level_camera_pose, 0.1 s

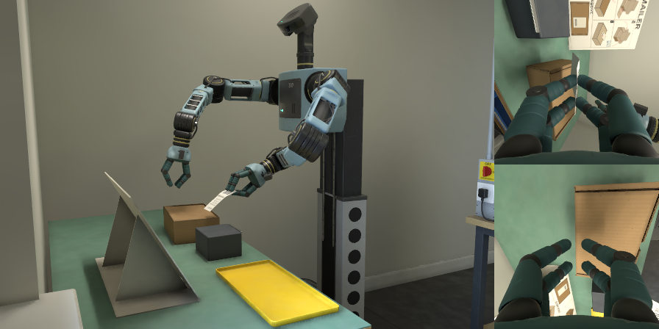R -264 270 1568, -20 98 -7, 93 21 31, 13, tips 19 -15 131, 19 14 131, -19 15 131, -19 -14 131. L -56 285 1497, -83 44 -34, -41 -90 -17, 0, tips 19 7 130, 19 -5 130, -19 -7 131, -19 4 131. Base. Camera 456, 0 13 99, 100 1 0
R434568642480598493593521531013t500500500i500500500m500500500r500500500 L486571624417544466459410483000t500500500i500500500m500500500r500500500 B500500500

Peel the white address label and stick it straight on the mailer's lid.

R434567642480598493593521531013m500499500 L476571635415540467462409485000t500492496i500515493m500516492r500485492
